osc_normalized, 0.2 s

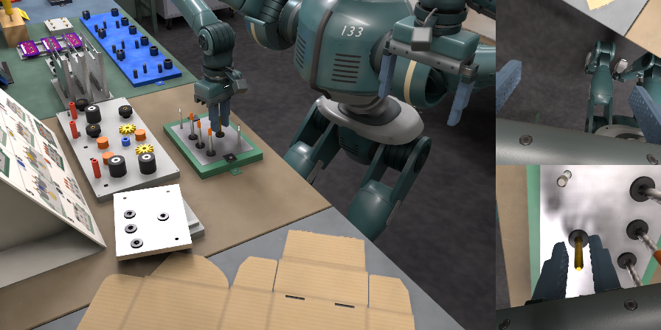R 330 -132 54, 0 0 -100, 100 9 0, 22. L 309 319 283, 0 0 -100, 0 -100 0, 110. Base. Camera 970 606 657, -57 -57 -60, -71 70 0

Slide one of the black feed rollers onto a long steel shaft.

[0.000, 0.000, 0.011, 0.000, 0.000, 0.000, 0.56, 0.000, 0.000, 0.000, 0.000, 0.000, 0.000, -1.00, 0.000, 0.000, 0.000]
